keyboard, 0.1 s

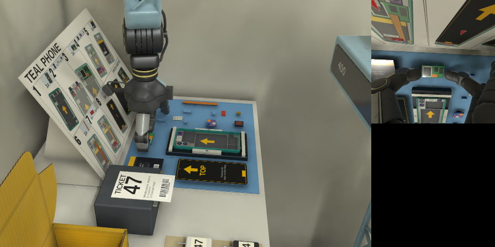R -86 607 843, 0 100 0, 9 0 100, 48, tips 0 -37 158, 30 125 157, 0 34 161, -30 122 160. Camera 618, 1 55 83, 100 -2 0

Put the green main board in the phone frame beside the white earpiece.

> x8 thumb 0 1 0 middle 0 -2 0
